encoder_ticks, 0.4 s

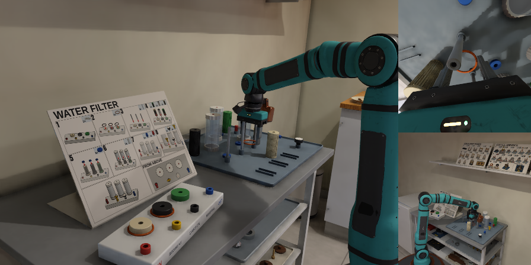R joints 30 1 107 0 71 65, 577 -296 55, 0 0 -100, 100 -9 0, 58. Camera 10 891 461, 54 -79 -28, -82 -57 4
2387,2062,3270,2046,2859,2790,58

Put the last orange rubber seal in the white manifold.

2387,2059,3256,2047,2876,2790,52
